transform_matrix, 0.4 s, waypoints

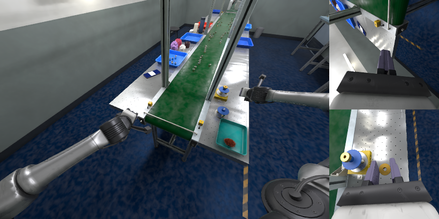R 325 -803 104, 44 -65 -62, -83 -56 0, 29. L 572 -124 149, 56 -55 -62, -11 69 -71, 0. Base. Head -38 50. Camera 221 -47 591, 50 -40 -77, -62 -79 0
right matrix: 0.340 -0.831 0.441 0.325 -0.513 -0.557 -0.653 -0.803 0.788 -0.004 -0.616 0.104; gripper: 0.029
left matrix: -0.819 -0.112 0.562 0.572 -0.471 0.691 -0.549 -0.124 -0.327 -0.714 -0.619 0.149; gripper: 0.000
base: 0.000 0.000 0.000
head: -0.665 0.874

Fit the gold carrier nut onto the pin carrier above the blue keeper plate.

right matrix: 0.341 -0.831 0.440 0.282 -0.516 -0.557 -0.651 -0.741 0.786 -0.005 -0.618 0.118; gripper: 0.000
left matrix: -0.819 -0.112 0.563 0.572 -0.471 0.691 -0.548 -0.124 -0.328 -0.714 -0.618 0.149
head: -0.664 0.874
